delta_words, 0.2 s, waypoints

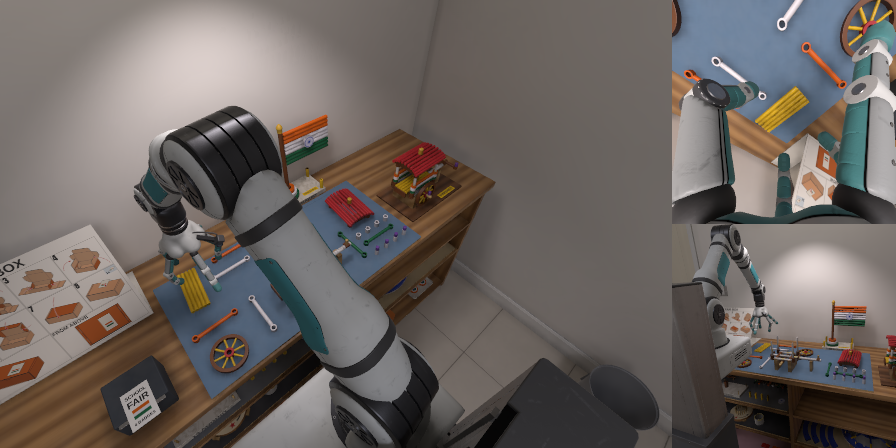R -372 713 501, 0 100 0, -89 -1 -46, 98, tips 0 -58 147, 109 -35 133, 32 45 146, -34 46 146, -113 -36 129. Base. Camera 887, 0 74 67, 100 0 0

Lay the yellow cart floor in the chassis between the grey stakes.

R left 21 down 7 away 4 ccw 2 close 9t500505500i504498496m497496500r503496500l501500500 B500500500
